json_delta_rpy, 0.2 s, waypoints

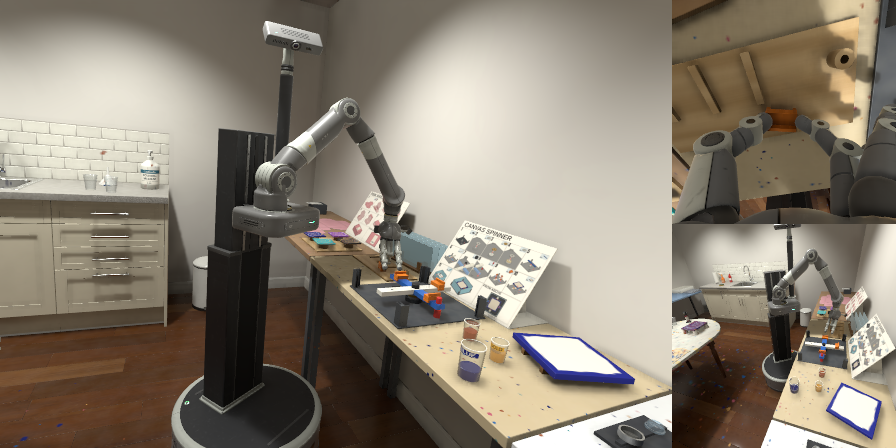R 328 432 53, 0 -1 -100, 63 -78 0, 31, tips 0 -28 176, 30 123 158, 0 26 178, -30 121 160. Base. Camera 961 -1026 516, -51 83 -20, 84 54 10

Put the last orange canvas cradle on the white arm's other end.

{"arm": {"position": {"x": 0.7, "y": -0.3, "z": -2.4}, "rotation": {"roll": 0.2, "pitch": -0.2, "yaw": 0.2}, "grip": 0.21, "thumb": {"thumb_x": 0.0, "thumb_y": 0.1, "thumb_z": 0.0}, "index": {"index_x": 0.0, "index_y": 1.9, "index_z": -1.4}, "middle": {"middle_x": 0.0, "middle_y": -0.4, "middle_z": -0.2}, "ring": {"ring_x": 0.0, "ring_y": 3.3, "ring_z": -3.2}}, "base": {"forward": 0.5, "left": 0.0, "turn_left": 0.0}}
